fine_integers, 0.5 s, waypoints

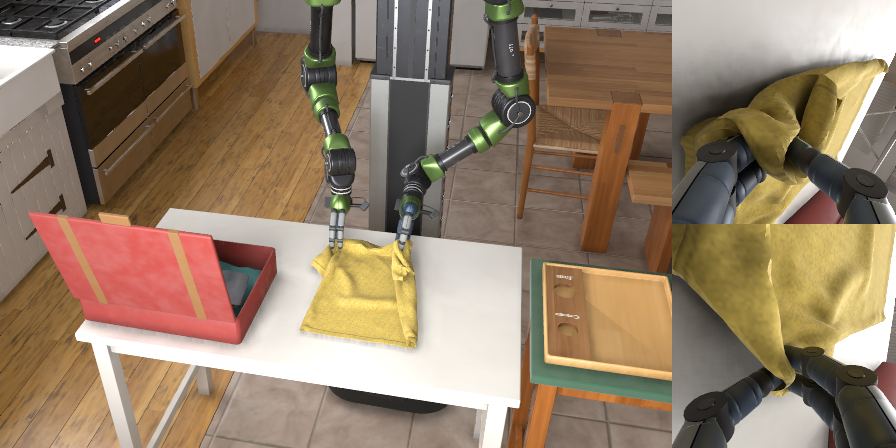R 350 -133 32, 69 6 -72, 72 6 70, 0, tips 0 -4 145, 12 3 146, -12 4 148. L 355 53 51, 72 -7 -69, 69 16 71, 0, tips 0 5 144, 12 -2 148, -12 -2 147. Base. Camera 1978 277 1232, -80 -20 -56, -24 97 -1
35003,-13344,3224,17006,18578,7513,0,0,-444,14513,1151,345,14637,-1152,402,14777,35525,5317,5137,15942,18073,6042,0,0,531,14429,1151,-226,14770,-1152,-242,14707,0,0,0

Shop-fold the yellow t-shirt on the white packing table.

34993,-13344,3228,17009,18578,7507,0,0,2647,12451,1151,-2042,13223,-1152,-2389,13122,35457,5104,3742,18094,16419,6657,0,0,-2324,12518,1151,2386,13154,-1151,2370,13143,-3,-8,-5
